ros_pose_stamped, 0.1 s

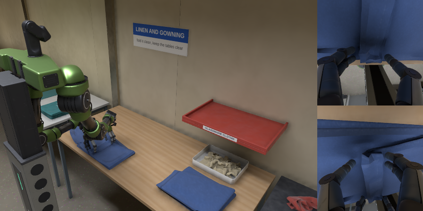R 515 165 44, 0 -15 -99, 1 -99 15, 67, tips 0 -43 146, 12 41 147, -12 41 146. L 349 163 43, 0 -15 -99, 2 -99 15, 66, tips 0 42 145, 12 -42 147, -12 -41 147. Base. Camera -404 -1189 1107, 67 61 -43, 67 -74 1
right_pose: {position: {x: 0.5150, y: 0.1648, z: 0.0435}, orientation: {x: 0.997, y: 0.006, z: 0.000, w: 0.074}}
right_gripper: {position: 0.0669}
right_thumb: {thumb_x: 0.0000, thumb_y: -0.0427, thumb_z: 0.1456}
right_index: {index_x: 0.0115, index_y: 0.0414, index_z: 0.1465}
right_middle: {middle_x: -0.0115, middle_y: 0.0412, middle_z: 0.1465}
left_pose: {position: {x: 0.3489, y: 0.1627, z: 0.0432}, orientation: {x: 0.997, y: 0.009, z: -0.001, w: 0.073}}
left_gripper: {position: 0.0663}
left_thumb: {thumb_x: 0.0000, thumb_y: 0.0421, thumb_z: 0.1452}
left_index: {index_x: 0.0115, index_y: -0.0416, index_z: 0.1468}
left_middle: {middle_x: -0.0115, middle_y: -0.0410, middle_z: 0.1468}
base: {forward: 0.0000, left: 0.0000, turn_left: 0.000}

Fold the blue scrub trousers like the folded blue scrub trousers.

right_pose: {position: {x: 0.5149, y: 0.1661, z: 0.0436}, orientation: {x: 0.999, y: 0.007, z: -0.001, w: 0.048}}
right_gripper: {position: 0.0668}
right_thumb: {thumb_x: 0.0000, thumb_y: -0.0431, thumb_z: 0.1454}
right_index: {index_x: 0.0115, index_y: 0.0415, index_z: 0.1462}
right_middle: {middle_x: -0.0115, middle_y: 0.0412, middle_z: 0.1461}
left_pose: {position: {x: 0.3487, y: 0.1640, z: 0.0435}, orientation: {x: 0.999, y: 0.009, z: -0.001, w: 0.047}}
left_gripper: {position: 0.0668}
left_thumb: {thumb_x: 0.0000, thumb_y: 0.0423, thumb_z: 0.1452}
left_index: {index_x: 0.0115, index_y: -0.0415, index_z: 0.1469}
left_middle: {middle_x: -0.0115, middle_y: -0.0406, middle_z: 0.1468}
base: {forward: 0.0001, left: 0.0000, turn_left: 0.000}
